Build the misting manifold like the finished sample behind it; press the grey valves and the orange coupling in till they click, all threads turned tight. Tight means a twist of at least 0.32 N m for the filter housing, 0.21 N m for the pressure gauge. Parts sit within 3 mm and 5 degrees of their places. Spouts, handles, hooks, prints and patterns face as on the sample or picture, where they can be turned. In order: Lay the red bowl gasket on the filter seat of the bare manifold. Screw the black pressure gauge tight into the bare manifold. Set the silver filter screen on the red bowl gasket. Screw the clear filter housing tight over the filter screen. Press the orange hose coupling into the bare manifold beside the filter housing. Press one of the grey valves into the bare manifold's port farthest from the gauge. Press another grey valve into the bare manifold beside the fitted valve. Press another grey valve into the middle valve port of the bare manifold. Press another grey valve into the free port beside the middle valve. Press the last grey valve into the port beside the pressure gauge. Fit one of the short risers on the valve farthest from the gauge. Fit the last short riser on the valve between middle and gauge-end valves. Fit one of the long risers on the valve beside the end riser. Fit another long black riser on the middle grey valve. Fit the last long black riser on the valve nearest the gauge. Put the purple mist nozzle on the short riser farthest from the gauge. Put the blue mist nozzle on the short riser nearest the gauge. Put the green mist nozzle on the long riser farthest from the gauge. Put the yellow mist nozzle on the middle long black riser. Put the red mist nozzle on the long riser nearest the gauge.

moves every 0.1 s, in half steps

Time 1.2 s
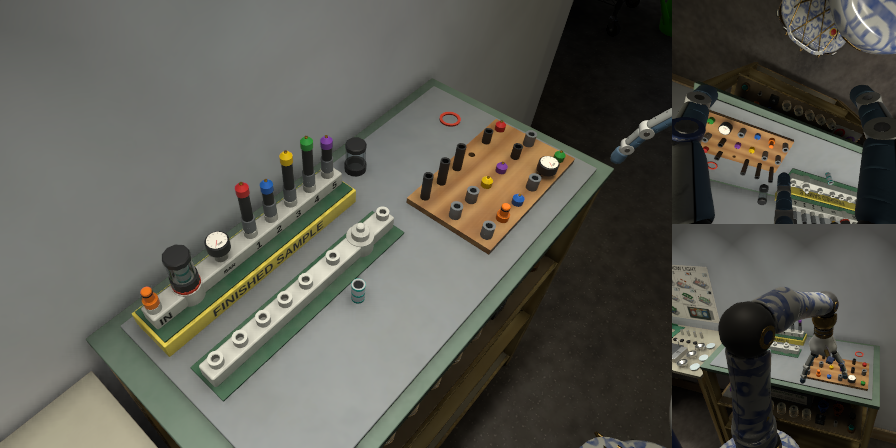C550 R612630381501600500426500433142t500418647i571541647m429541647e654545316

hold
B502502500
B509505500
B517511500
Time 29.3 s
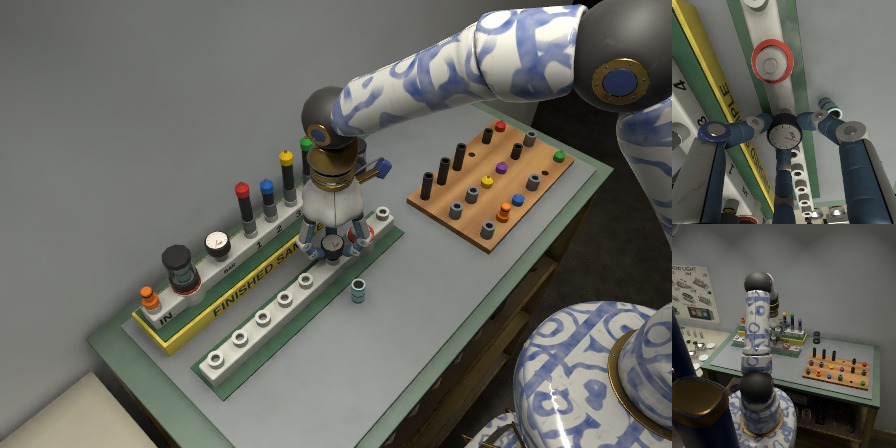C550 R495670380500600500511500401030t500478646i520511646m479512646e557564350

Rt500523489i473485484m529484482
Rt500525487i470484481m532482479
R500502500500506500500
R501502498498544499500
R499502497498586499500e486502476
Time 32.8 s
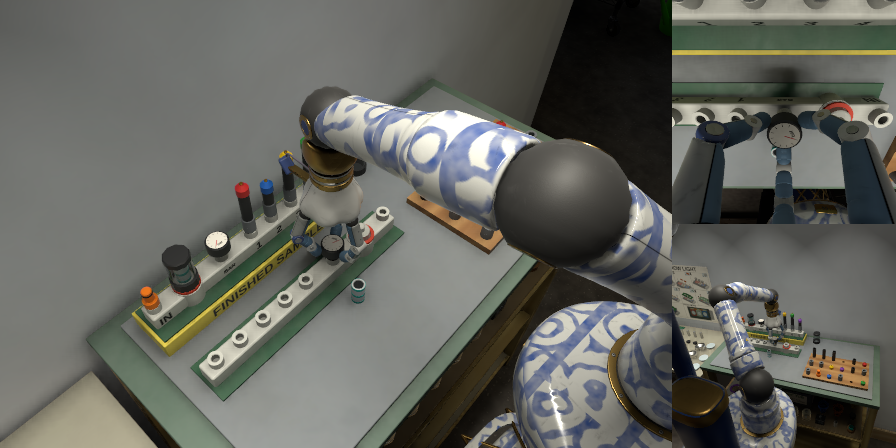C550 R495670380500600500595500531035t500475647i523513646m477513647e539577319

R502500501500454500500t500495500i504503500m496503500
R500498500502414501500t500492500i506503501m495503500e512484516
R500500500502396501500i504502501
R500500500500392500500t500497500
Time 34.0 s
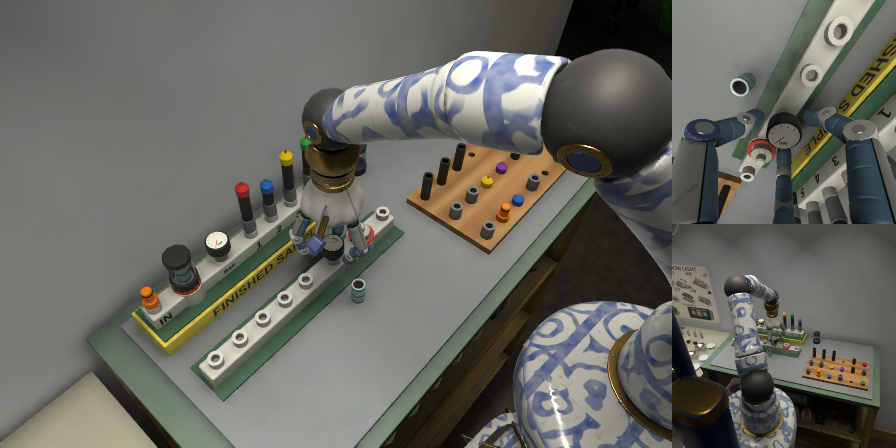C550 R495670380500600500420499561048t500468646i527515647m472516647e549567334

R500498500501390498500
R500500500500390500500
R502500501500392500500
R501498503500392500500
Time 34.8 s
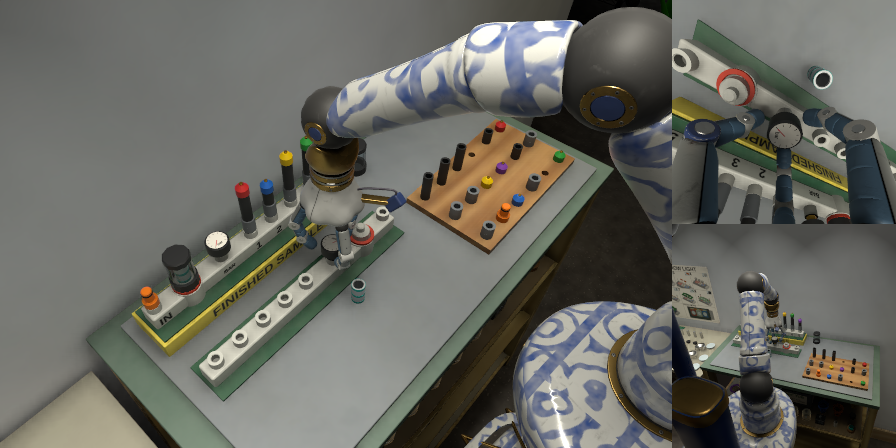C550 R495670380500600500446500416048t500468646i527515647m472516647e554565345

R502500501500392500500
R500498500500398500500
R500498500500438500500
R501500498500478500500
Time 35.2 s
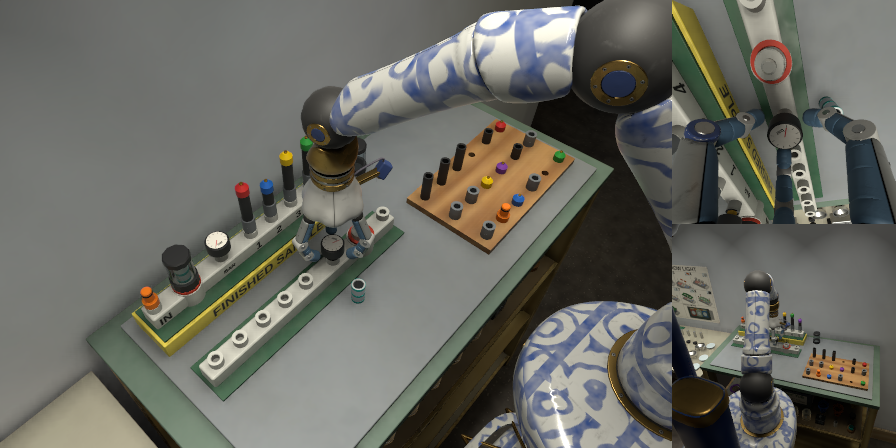C550 R495670380500600500511500401048t500468646i527515647m472516647e557564350

hold
R500500500
Rt500502500i497499500m503499500
Rt500504500i495498500m504497500
Rt500504500m504497500
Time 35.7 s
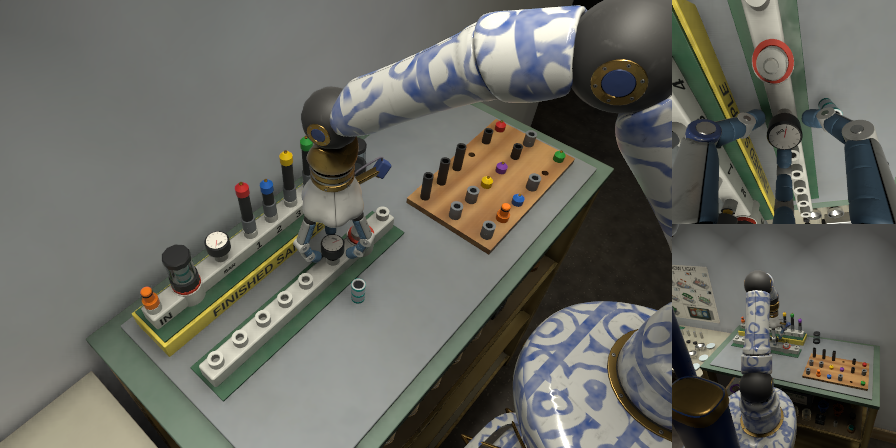C550 R495670380500600500512500401044t500470646i525515647m474515647e557564350

Rt500504500i496497500m504497500
Rt500504500i496497500m505498500
Rt500504500i496497500m505498500
Rt500504500i499500500m501500500
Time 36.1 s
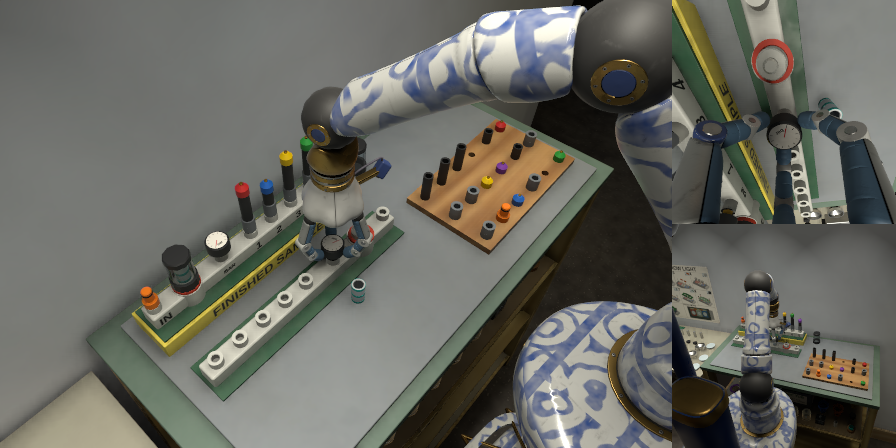C550 R495670380500600500512500401035t500475646i522512647m478513647e557564350

Rt500502500
Rt500509497i486492494m514492494
Rt500518491i474485485m526485485
R500500500500506500500t500525486i466480477m534480477
R500498500500546500500m533481477
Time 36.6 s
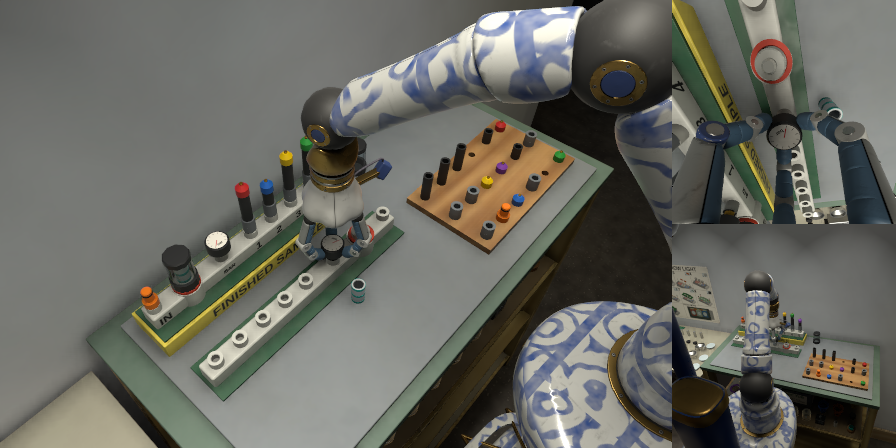C550 R495670380500600500506500400030t500477646i520511646m480512646e557564350

R500498500500586500500i468482478m532481478
R500498500500604500500e486502472
R500498500500610500500
R500498500500610500500
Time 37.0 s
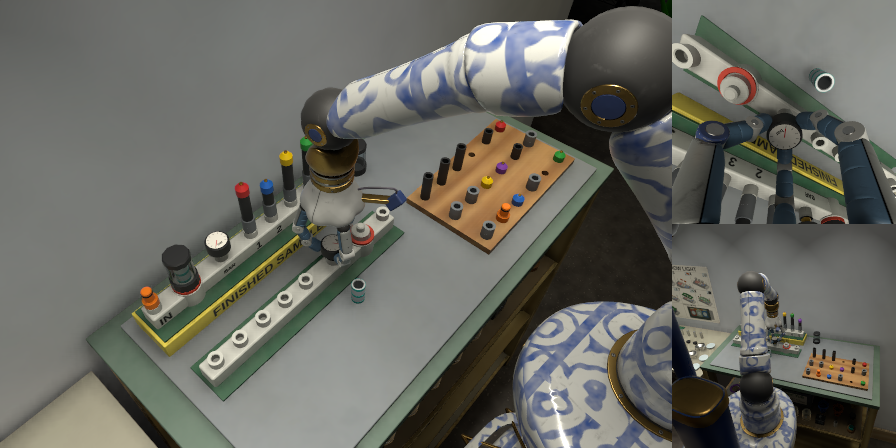C550 R495671380500600500441500419030t500477646i521511646m480513646e554565344

R500498500499608502500
R500498500499608502500
R499498502500610500500e484506471
R499498502500608500500
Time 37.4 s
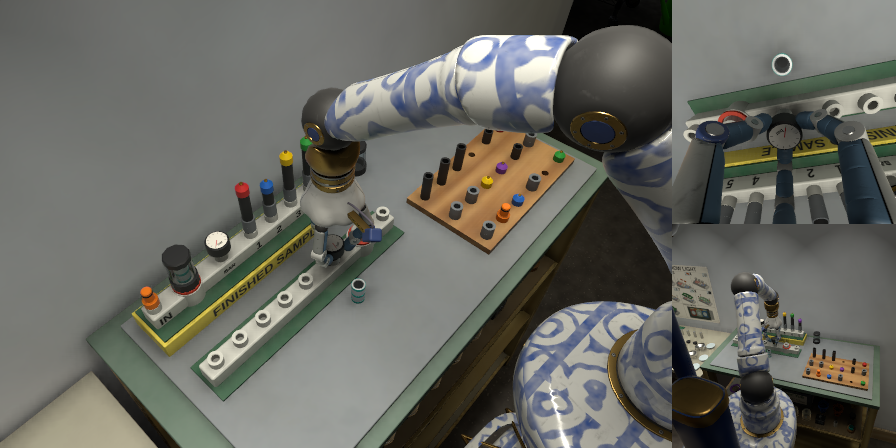C550 R495671380500600500401500488030t500477646i521511646m480513646e552566339

R499498502500608500500i466484477
R499498502499610502500
R499498502499610502500e483510472
R499498502500608500500
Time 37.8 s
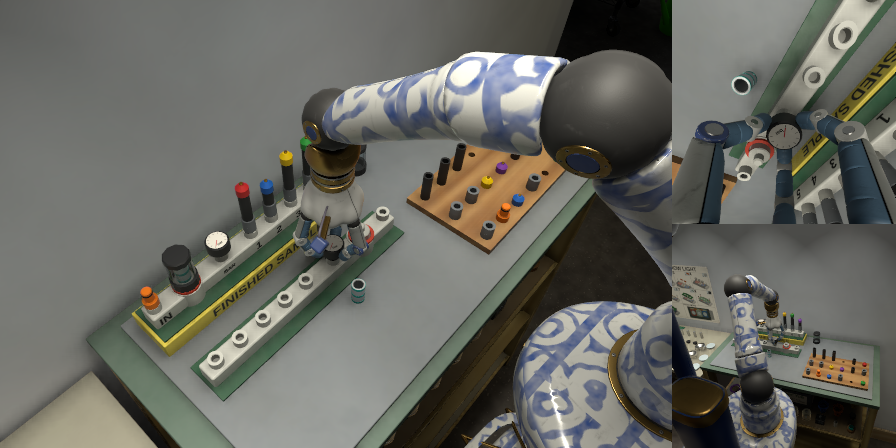C550 R495671380500600500430500572030t500477646i521510646m480512646e548567334

R499498502500608500500
R499498502500610500500
R502498501499610502500
R502498501499608502500i467485478m530480478e483516472
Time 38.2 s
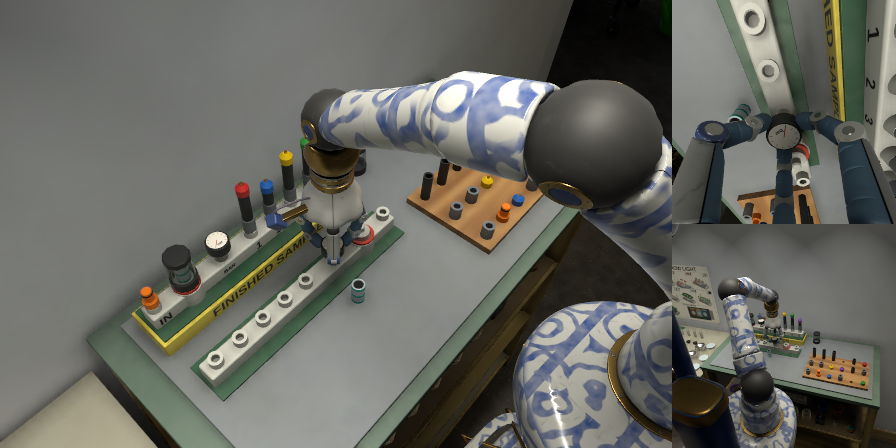C550 R495671380500600500495500600030t500477646i520511646m480512646e545570328

R502498501500608500500
R500498500500608500500
R500498500499608502500
R500498500499610502500
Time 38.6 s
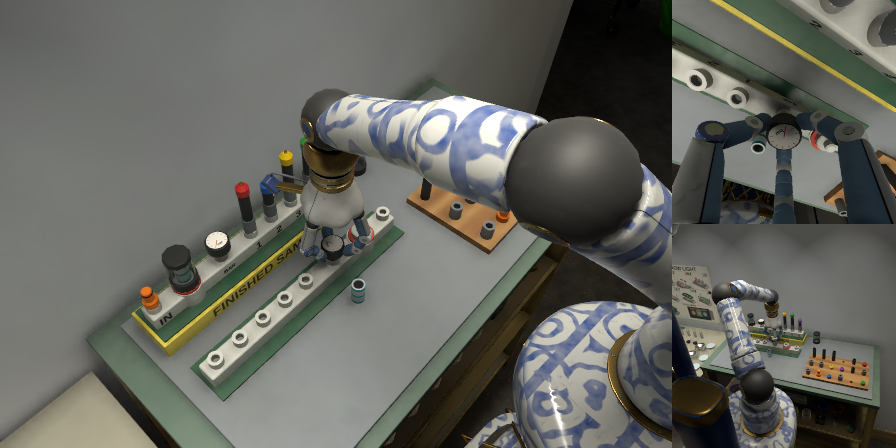C550 R495671380500600500577500564030t500477646i520511646m480512646e541574322

R500498500500602500500e482524474
R500498500500564500500
R500498500500522500500
hold
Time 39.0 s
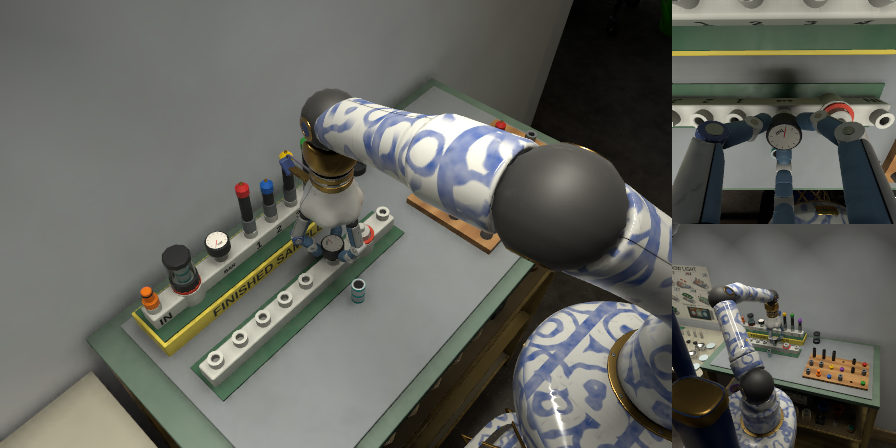C550 R495671380500600500595500530030t500477645i520511646m480512646e539578319

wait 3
R500496500
hold
hold
R502494501t500513494i482491491m517489491
Rt500499500i499500500m501500500
Ri501500500m499500500
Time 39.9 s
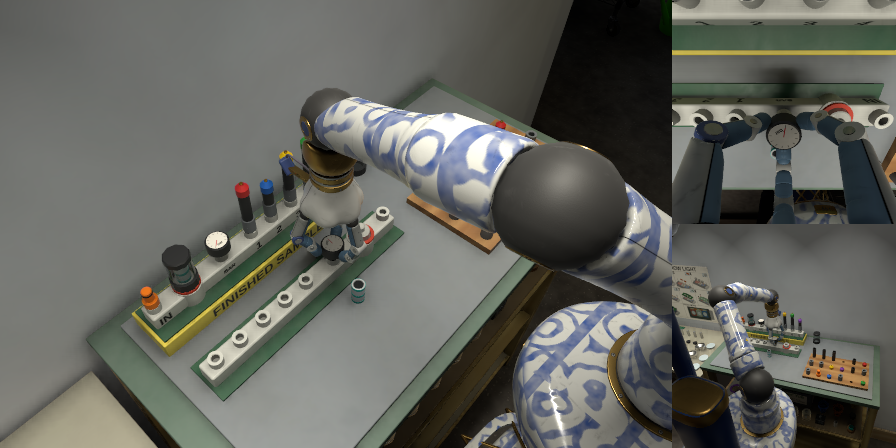C550 R495671380500600500595500531032t500476646i520512647m479512647e539577319

Rt500499500i501501500m499501500
Rt500499499i501501499m499501499
R501498498500494500500t500498499i502501499m499501499
R501498498500456500500t500494500i506504500m495503500
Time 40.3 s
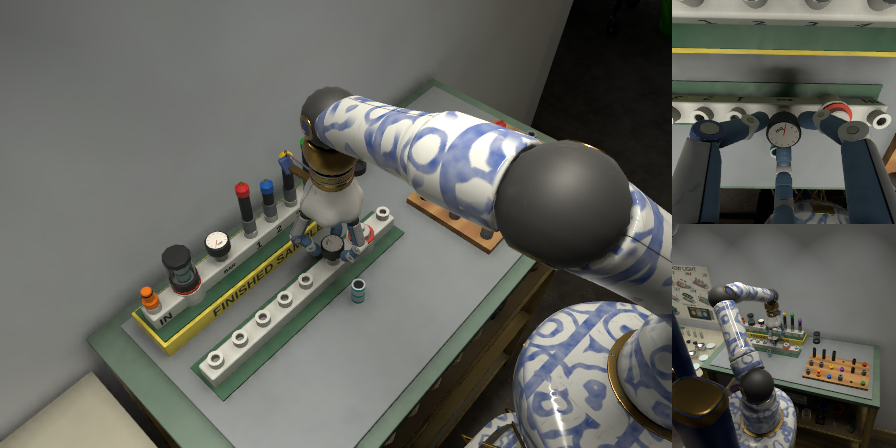C550 R495670380500600500595500532037t500473645i522513646m477513646e539577319

R500500500500414500500t500494501
R500500500500394500500t500496501
R500500500500392500500i502501500e515482522
R502500501500392500500
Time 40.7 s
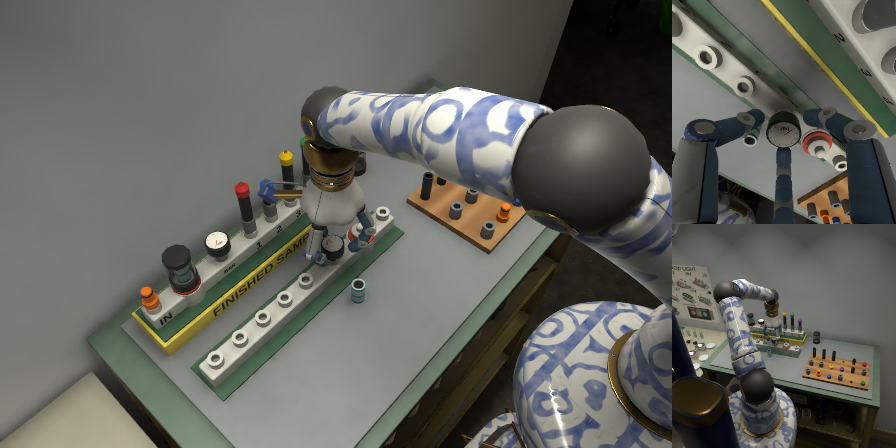C550 R495670380500600500540500592048t500468646i528516647m472516647e543573324

R500500500502390501500
R500500500502392501500
R500500500501392498500
R500500500501392498500e512490523
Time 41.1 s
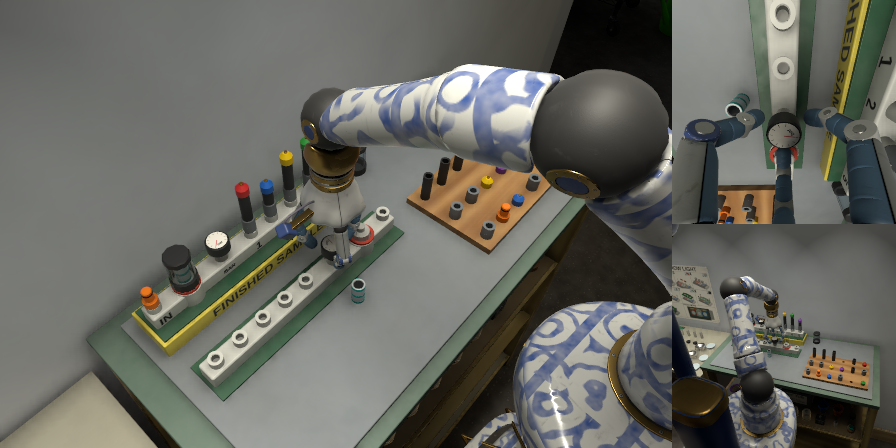C550 R495670380500600500460500592048t500468646i528516647m472516647e546569330

R501500503500390500500
R502498501500390500500
R500498500500392500500
R500500500500392500500
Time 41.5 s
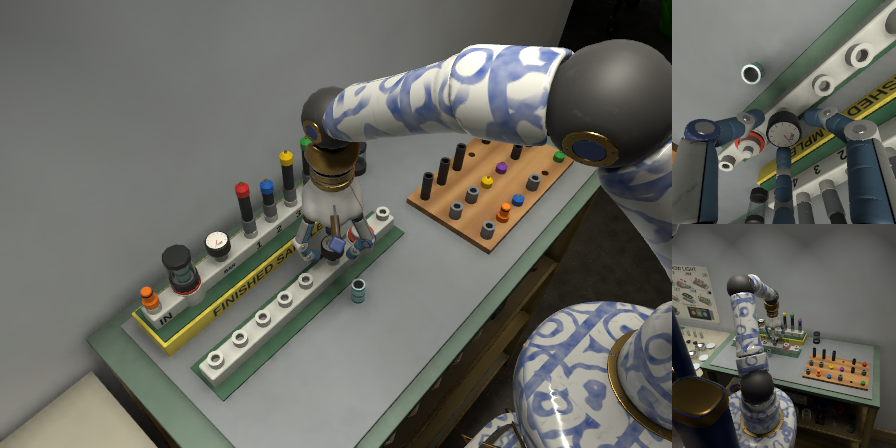C550 R495670380500600500406500533048t500468646i528516647m472516647e550567336

R500500500501392498500e512494520
R500498500500392500500
R500500500500392500500
R502500501502392501500
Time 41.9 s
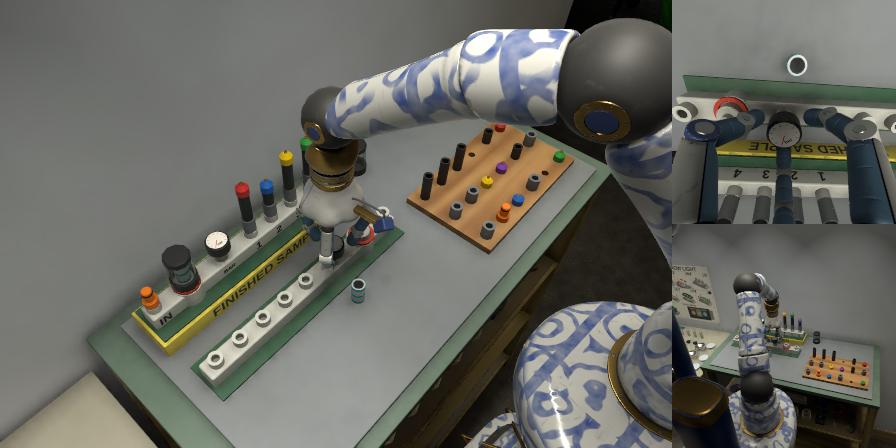C550 R495670380500600500411500454048t500468646i528516647m472516647e553565341

R502500501502390501500
R500498500501390498500e510498519
R500498500501390498500
R501500498500392500500
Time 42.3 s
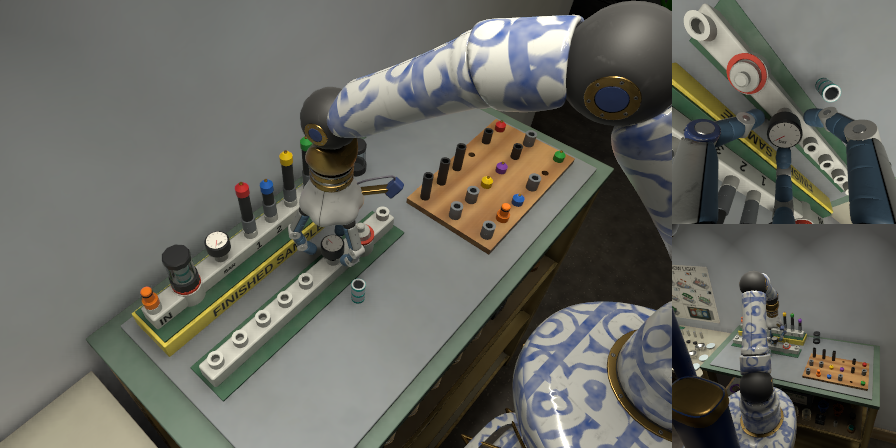C550 R495670380500600500474500403048t500468646i528516647m472516647e555565346

R502500501500398500500
R500500500500436500500
hold
R501500498500498500500
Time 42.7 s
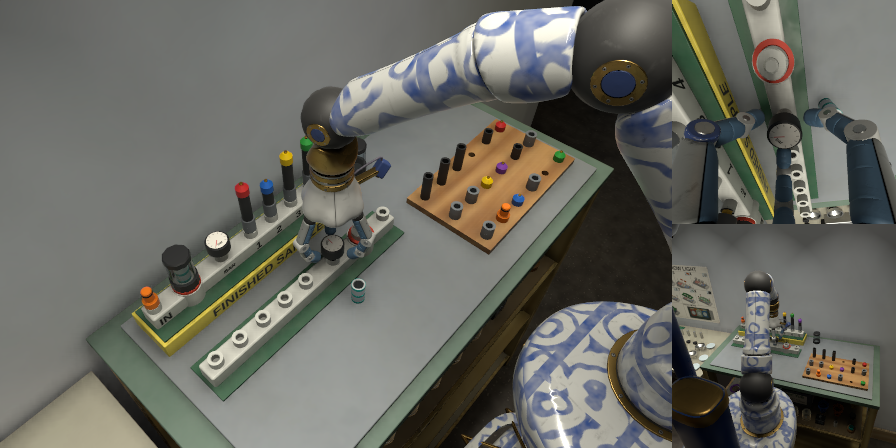C550 R495670380500600500513500401048t500468646i528516647m472516647e557565350

hold
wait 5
Rt500504500i496497500m505498500
hold
Rt500504500i496498500m505497500
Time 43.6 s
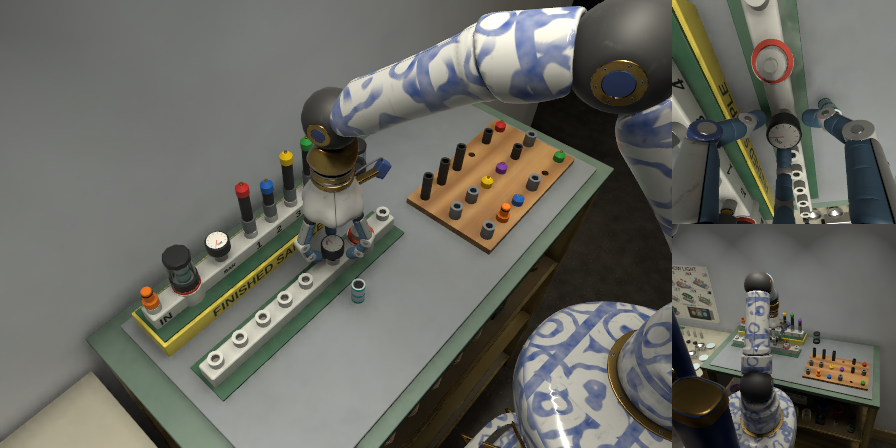C550 R495670380500600500512500401042t500471646i526514647m475515647e557565350

Rt500504500i495498500m505497500
Rt500504500i496498500m504497500
Rt500504500i496497500m501500500
Rt500504500i498499500
Rt500505498i493496497m509495496
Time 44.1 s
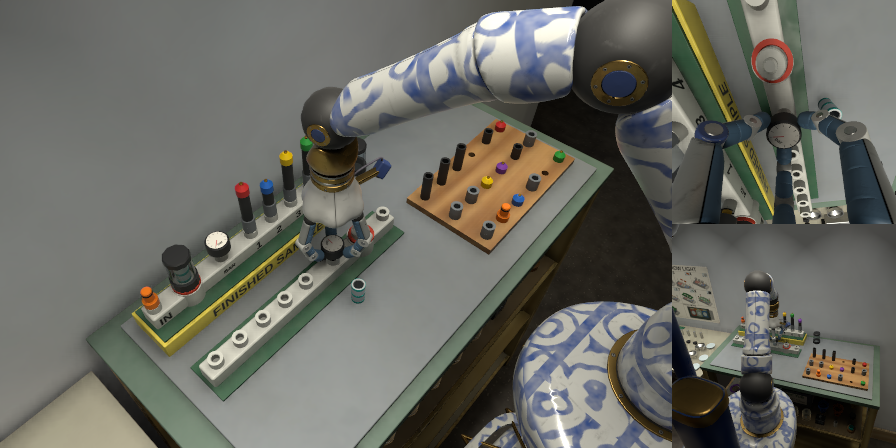C550 R495670380500600500512500401035t500476647i522513647m477513647e557564350

Rt500514494i481489490m521487489
Rt500518491i476486486m526484485
R500500500500524500500m525486486
R500500500500568500500
R502500501500598500500i477488487e487500474
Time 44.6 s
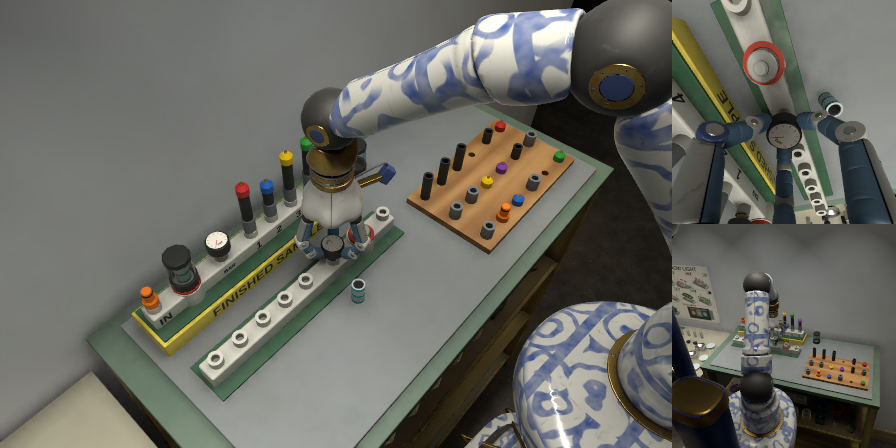C550 R495671380500600500489500401031t500477646i521511646m480512646e556565348

R502500501500608500500t500518492i475487486m525485486
R500500500500608500500t500520490i472486483m528483482
R500500500499610502500t500522488i469484480m531482479
R500500500499610502500t500524487i468483478m532481478
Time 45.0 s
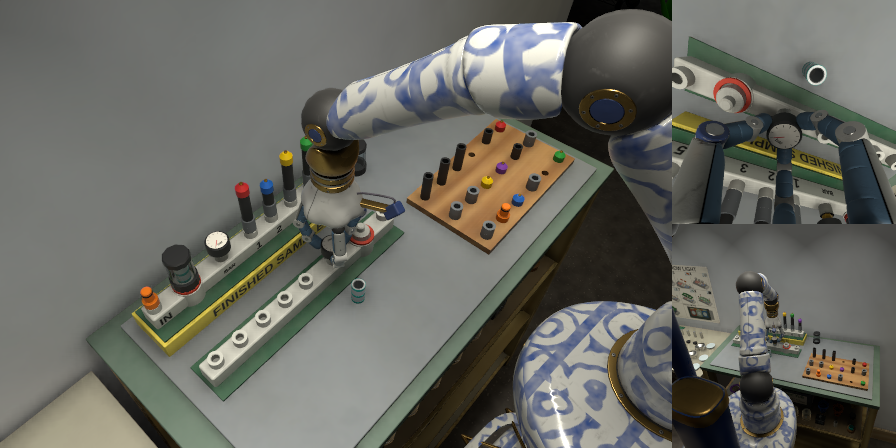C550 R495671380500600500426500432031t500477646i520511646m480512646e554565343

R499500502498608499500e483508472
R499498502498610499500t500523488
R500498500500610500500
R500500500500610500500
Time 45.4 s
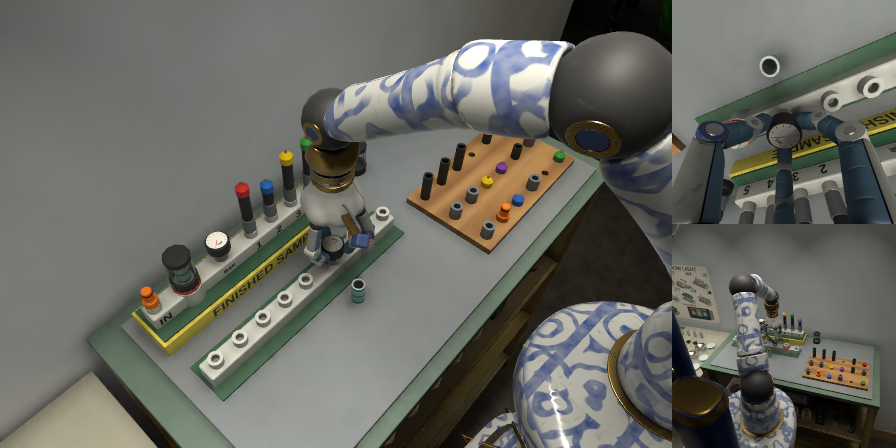C550 R495671380500600500402500519030t500478645i521511646m480512646e550566337

R500500500500608500500
R499498502500608500500i467484479e482512470
R499498502499608502500
R500500500499608502500
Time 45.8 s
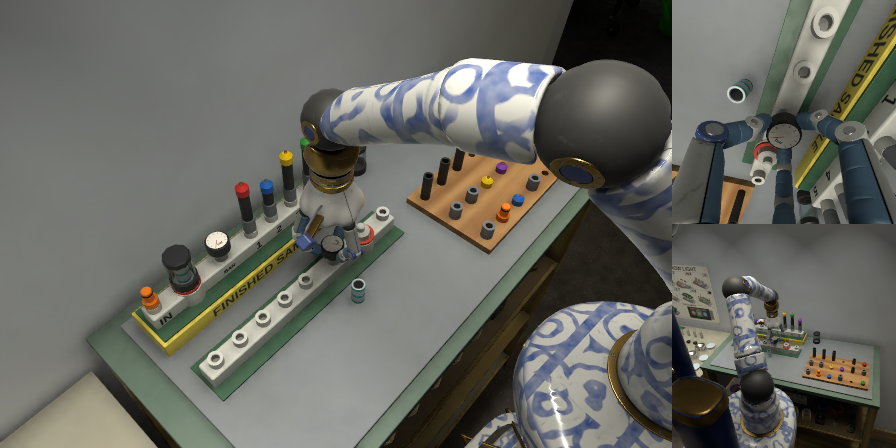C550 R495671380500600500447500585030t500477645i520511646m480512646e547569331

R500500500500610500500
R500498500500610500500
R500498500499610502500e481518471
R502500501499610502500
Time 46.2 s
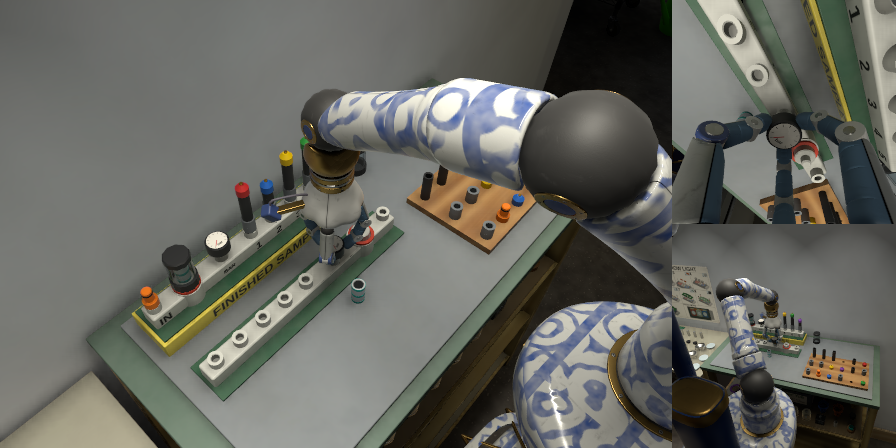C550 R495671380500600500526500597030t500477645i520511646m480512646e543572326

R500500500500608500500
R500500500500608500500i467485479m531481479
R500500500499608502500e482524474
R500498500499586502500
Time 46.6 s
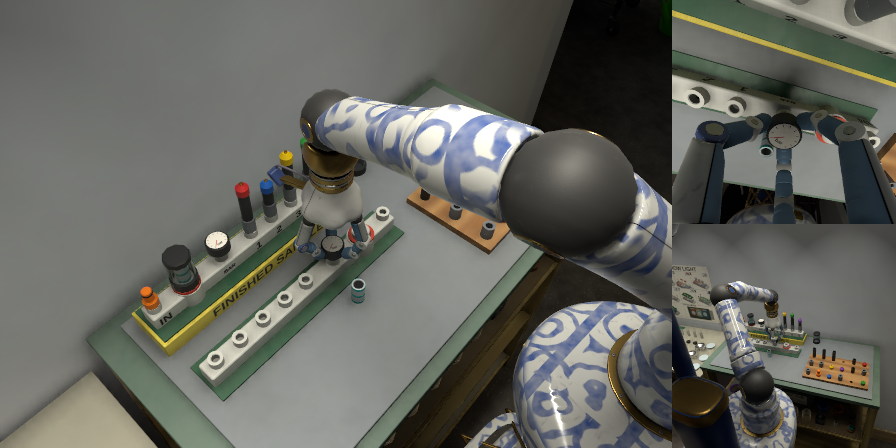C550 R495671380500600500588500547030t500477645i520511646m480512646e540576320

R502498501500542500500
hold
Rt500518492i473489485m526485485
Rt500516493i476490487m523487487
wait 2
